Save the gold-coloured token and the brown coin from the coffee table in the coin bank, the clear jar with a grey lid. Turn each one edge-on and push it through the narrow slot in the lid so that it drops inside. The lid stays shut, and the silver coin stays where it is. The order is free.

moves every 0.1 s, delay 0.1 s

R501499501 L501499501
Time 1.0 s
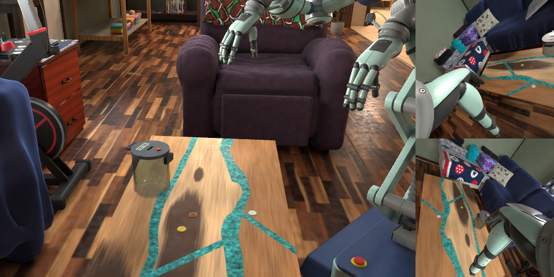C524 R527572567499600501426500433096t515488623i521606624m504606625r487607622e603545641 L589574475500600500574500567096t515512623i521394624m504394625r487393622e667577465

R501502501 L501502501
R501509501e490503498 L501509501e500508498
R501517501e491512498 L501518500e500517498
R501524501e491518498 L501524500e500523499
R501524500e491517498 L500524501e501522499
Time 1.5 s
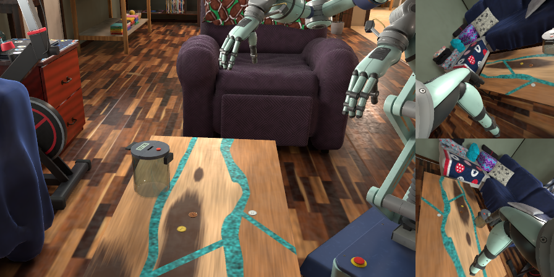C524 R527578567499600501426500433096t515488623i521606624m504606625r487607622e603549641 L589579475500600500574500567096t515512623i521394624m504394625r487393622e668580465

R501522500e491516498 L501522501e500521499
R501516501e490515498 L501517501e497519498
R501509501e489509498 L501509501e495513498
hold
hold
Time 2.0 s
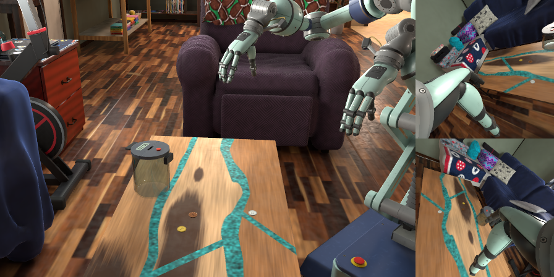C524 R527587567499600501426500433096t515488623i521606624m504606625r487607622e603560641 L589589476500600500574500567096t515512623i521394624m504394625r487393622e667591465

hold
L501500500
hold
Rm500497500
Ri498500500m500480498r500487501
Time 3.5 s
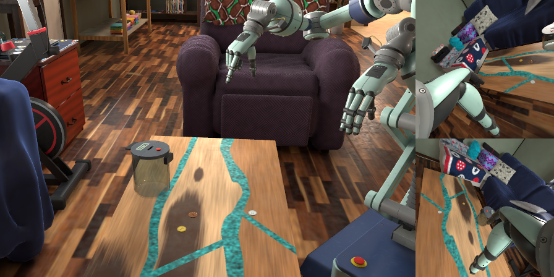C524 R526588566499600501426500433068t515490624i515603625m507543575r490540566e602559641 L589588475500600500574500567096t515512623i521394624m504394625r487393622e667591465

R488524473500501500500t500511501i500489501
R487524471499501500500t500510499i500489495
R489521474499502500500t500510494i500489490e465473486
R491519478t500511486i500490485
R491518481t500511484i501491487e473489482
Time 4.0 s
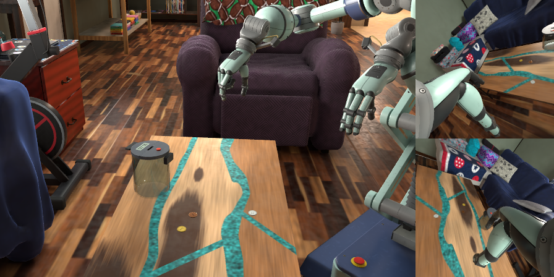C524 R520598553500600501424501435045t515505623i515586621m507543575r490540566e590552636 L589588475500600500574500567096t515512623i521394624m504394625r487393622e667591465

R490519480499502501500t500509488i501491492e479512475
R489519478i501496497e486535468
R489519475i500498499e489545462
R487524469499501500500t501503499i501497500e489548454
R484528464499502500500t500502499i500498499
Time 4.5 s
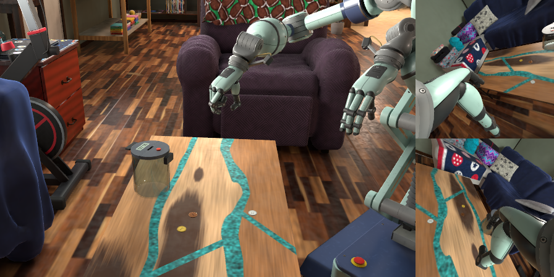C524 R513609540500600500422500437026t516518607i516575608m507543575r490540566e582558626 L589588475500600500574500567096t515512623i521394624m504394625r487393622e667591465

R482532460500502500500t501508498i501492497m500500497r500500498
R482532459500502500500t500502500i500499500m500500499r499500500
R482532459t500502500i500497500r499500500
R482533460499501501500t501507498i501493498m500500498r500500498
R482534460t501499500i500501500m500500501r501500501
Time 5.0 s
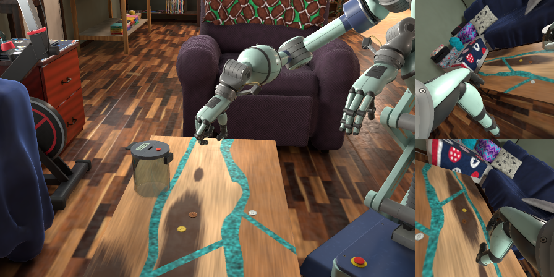C524 R503626519501600500421501439019t516522606i517570607m507543574r489540566e577575601 L589588475500600500574500567096t515512623i521394624m504394625r487393622e667591465

R482534461t500499500
R483533463t500496501i499506502
R485532465
R488529471
R492524478
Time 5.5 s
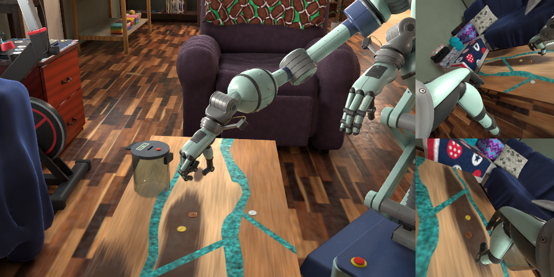C524 R493643499501600500420501439020t517523606i517571608m507543574r490540566e574580572 L589588475500600500574500567096t515512623i521394624m504394625r487393622e667591465

R496519485
R499514491
R501509496500500500500
R503505499
R505501501
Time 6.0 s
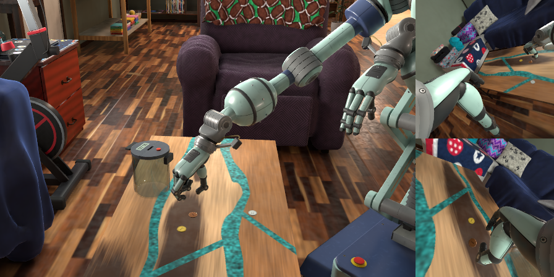C524 R489652492501600500421501439020t517522606i517572608m507543574r490540566e573575553 L589588475500600500574500567096t515512623i521394624m504394625r487393622e667591465

hold
hold
hold
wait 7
L501498499499501501500
L501497496499504502500e503496483
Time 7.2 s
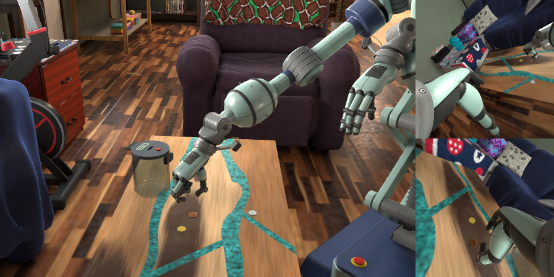C524 R489653492501600500420501439020t517522606i517572608m507543574r490540566e573573550 L589588475500600500574500567096t515512623i521394624m504394625r487393622e667591465

L501497493498507503500e506493470
R506495502 L502496489497509504500e509489461
L505496488497511504500e513486456
L509496488498512503500e516483452
L512497488499512502500e518480452
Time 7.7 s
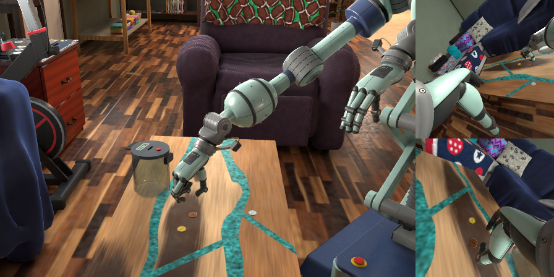C524 R489653492501600500420501439020t517522606i517572608m507543574r490540566e573573550 L589587471495600497581506559096t515512623i521394624m504394625r487393622e671587450

L515498488500511500500e520478455
L516499490501509499500e520478461
L515500492502507499500e517481469
L512500495502505499500e513486478
L508499497e508491487
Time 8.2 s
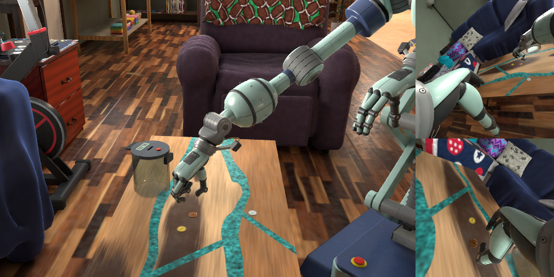C524 R489653492501600500420501439020t517522606i517572608m507543574r490540566e573573550 L596586465493600498591507542096t515512623i521394624m504394625r487393622e680577429

L504499500500501499500
hold
hold
L500499500
hold
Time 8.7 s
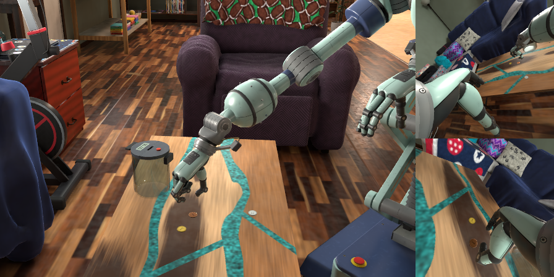C524 R489653492501600500420501439020t517522606i517572608m507543574r490540566e573573550 L599587464494600499592506539096t515512623i521394624m504394625r487393622e682574426

hold
L501498501
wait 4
L501500501
R505495503e499497491 L501502501
Re499501495 L501504501
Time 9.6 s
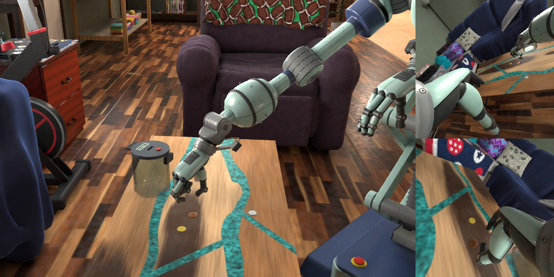C524 R489653492501600500420501439020t517522606i517572608m507543574r490540566e573573550 L598586464494600499592506540096t515512623i521394624m504394625r487393622e682574426

Re499505497 L501506501e501507500
R505496502e499506498 L501507501e500508500
Re498506497 L501509501e500510500
R503497502e498507497 L501510501e500512500
Re498509497 L500512501e501513500
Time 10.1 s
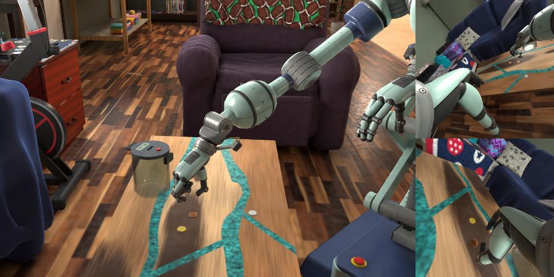C524 R490653492501600500420500439020t517522606i517572608m507543574r490540566e572579554 L599590464494600499592506540096t515512623i521394624m504394625r487393622e682578426

Re498510497 L500514501e501514499
R503497501e497511497 L501515501e501515499
Re496511497 L501515500e501517499
Re496513497 L501516500e501518500
R501498501e496513496 L500517501e500519500
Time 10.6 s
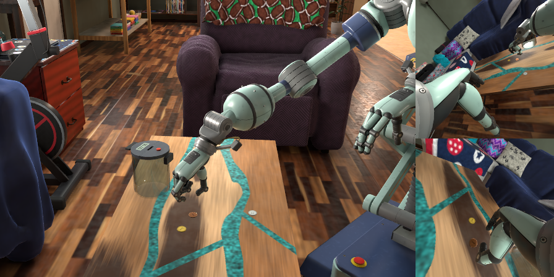C524 R489653492500600500420500439020t517522606i517572608m507543574r490540566e572587560 L599597464494600499592506540096t515512623i521394624m504394625r487393622e682586426

Re496513495 L501519501e501519500
Re496513495 L501519501e501520500
Re496513496 L501519501e501520500
Re496514495 L501519501e500520500
R501499500e496514494 L500519501e501520499
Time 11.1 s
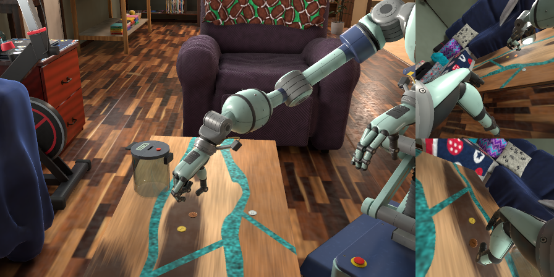C524 R489653492500600500420500439020t517522606i517572608m507543574r490540566e570595564 L599608464494600499592506540096t515512623i521394624m504394625r487393622e682596426

R501499500500500501500e496513494 L500519500e501520499
Re496513494 L501518501e501520500
Re496512494 L501517501e501519500
Re496511493 L501517501e501518500
Re496510492 L500516500e501517499
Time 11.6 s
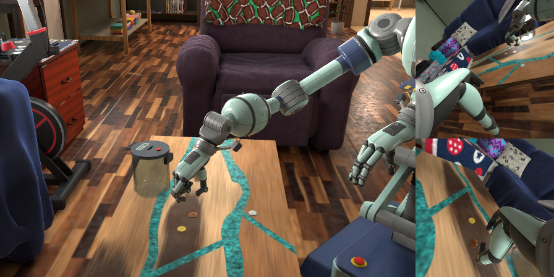C524 R489653492500600500420500440020t517522606i517572608m507543574r490540566e568604566 L599618464494600499592506540096t515512623i521394624m504394625r487393622e682606426

Re496509492 L501515500e501516499
R501499501e496509492 L501514501e501515499
Re497508492 L501512501e501514500
Re498506491 L500510501e501512500
Re498505491 L500509501e501510500
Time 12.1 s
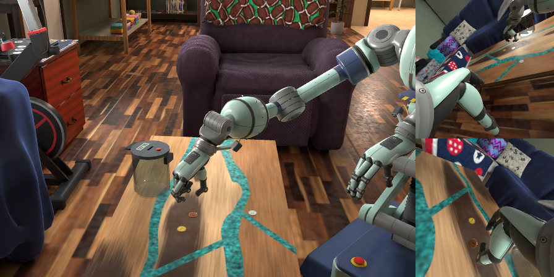C524 R489653492500600500420500439020t517522606i517572608m507543574r490540566e567610567 L599626464494600499592506540096t515512623i521394624m504394625r487393622e682614426

Re498504491 L501508501e501509499
L501506501e501507499
L501504500e501505500
hold
R501500501
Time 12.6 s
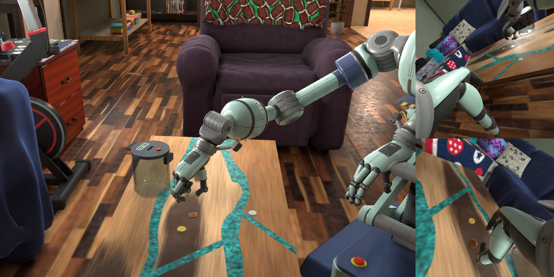C524 R489653492500600500420500439020t517522606i517572608m507543574r490540566e566612568 L599630464494600499592506540096t515512623i521394624m504394625r487393622e681618426

L500500501
hold
hold
hold
R503509500
R505518499500501500500
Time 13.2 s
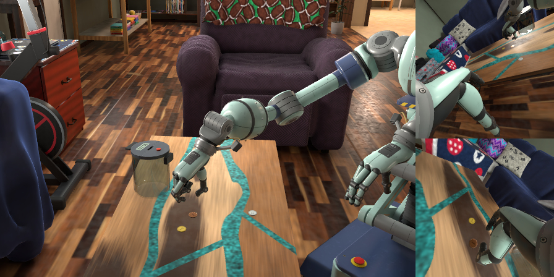C524 R489653492500600500420500439020t517522606i517572608m507543574r490540566e566612567 L598630464494600499592506540096t515512623i521394624m504394625r487393622e682618426

R505523500
R503519500
R502515501
R502511501
R502508501
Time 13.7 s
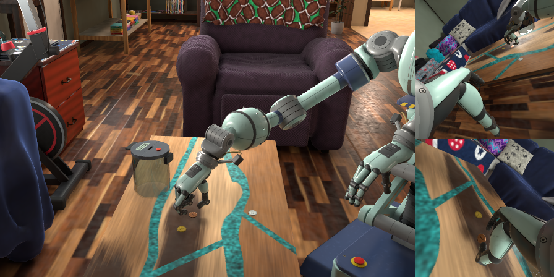C524 R490663492500600500420500440020t517522606i517572608m507543574r490540566e568616566 L598630464494600499592506540096t515512623i521394624m504394625r487393622e682618426

R501507501
R501505500
R501505500
R502503501
R502502501500500499500
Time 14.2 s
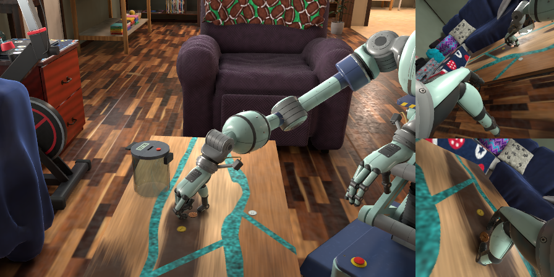C524 R490666491499600500420499440020t517522606i517571607m507543574r490540566e569617566 L598630464494600499592506540096t515512623i521394624m504394625r487393622e682618426

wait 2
Rt500501500i500499501
Rt500505500i500496501
hold
Ri500496501
Ri500496501
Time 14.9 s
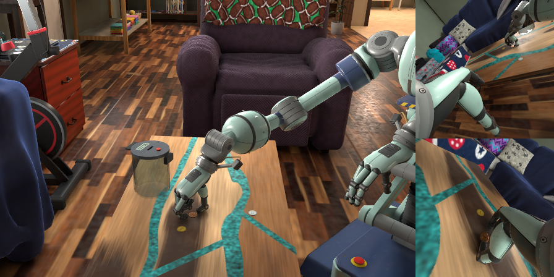C524 R490666491500600500420500440015t517526606i517568607m507543574r490540566e569616565 L598630464494600499592506540096t515512623i521394624m504394625r487393622e682618426

Rt500502501i500496501
Ri501496501
Rt501503500i501496501
Rt501503500i501496501
Rt501500500i499500500
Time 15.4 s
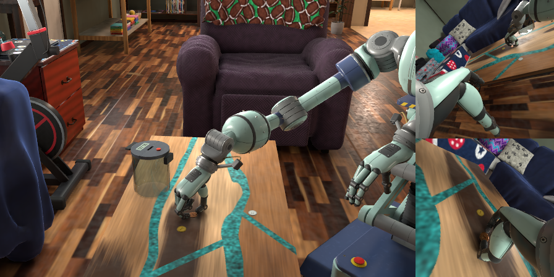C524 R490666491500600500420500440010t517528607i518563608m507543574r490540566e569616565 L598630464494600498592506540096t515512623i521394624m504394625r487393622e682618426

Rt501502499i500498499m500500499r500500499
Rt500503498i500497498m500500497r500500497
R502502502
R502498502t500503499i500495499m500500497r500500497
R502493502i501495499m500500497r500500497
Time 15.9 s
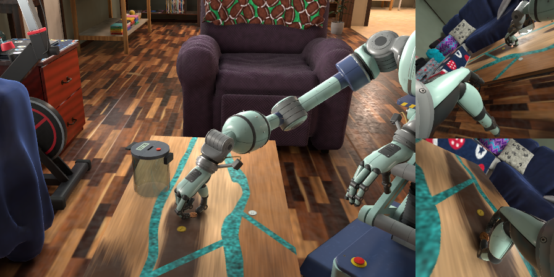C524 R490666491500600500420500440009t517529606i518564607m507543572r490540564e569616565 L598630464494600499592506540096t515512623i521394624m504394625r487393622e682618426

R501486501501500501500
R500480501501499502500t500503498m500500497r500500497
R500474502504497505500
R498469504506495508500m500500497r500501497
R496465506509494511500
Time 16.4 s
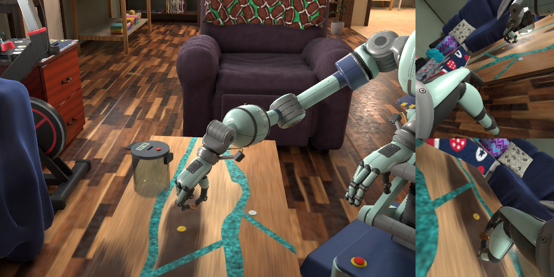C524 R490658492495600504422499438009t517529607i518563608m507544568r491540560e568615567 L598630464494600499592506540096t515512623i521394624m504394625r487393622e682618426

R494464509510493513500
R491464511511492514500m500501498r499501499
R488466513511492514500
R486468516511492514500
R485471518511492514500
